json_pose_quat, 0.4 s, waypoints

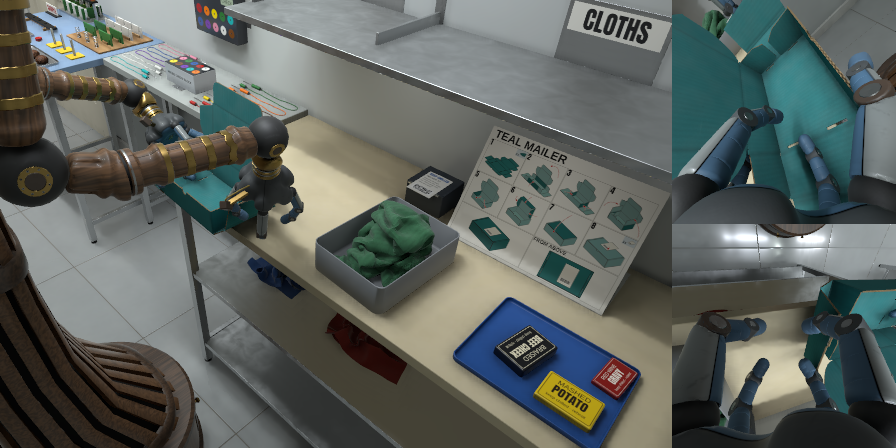R 455 -298 962, 17 30 -94, 69 65 33, 76, tips 0 -47 179, 47 0 179, 0 48 179, -48 0 179. L 497 58 923, 8 -85 -52, -99 -10 0, 176, tips 0 117 177, 15 0 179, -2 -78 179, -47 0 179. Base. Camera -185 -1101 1733, 59 53 -61, 69 -72 4
{"right": {"position": [0.455, -0.298, 0.962], "rotation": [0.022, 0.383, 0.907, 0.174], "gripper": 0.076, "thumb": [0.000, -0.047, 0.179], "index": [0.047, 0.000, 0.179], "middle": [0.000, 0.048, 0.179], "ring": [-0.048, 0.000, 0.179]}, "left": {"position": [0.497, 0.058, 0.923], "rotation": [0.329, 0.648, -0.584, 0.362], "gripper": 0.176, "thumb": [0.000, 0.117, 0.177], "index": [0.015, 0.000, 0.179], "middle": [-0.002, -0.078, 0.179], "ring": [-0.047, 0.000, 0.179]}, "base": [0.000, 0.000, 0.000]}

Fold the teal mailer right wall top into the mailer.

{"right": {"position": [0.459, -0.237, 0.966], "rotation": [-0.008, 0.369, 0.895, 0.252], "gripper": 0.075, "ring": [-0.048, -0.001, 0.179]}, "left": {"position": [0.495, 0.057, 0.918], "rotation": [0.337, 0.639, -0.586, 0.367], "gripper": 0.162, "index": [0.015, 0.000, 0.178], "middle": [-0.003, -0.073, 0.179], "ring": [-0.065, -0.002, 0.181]}}
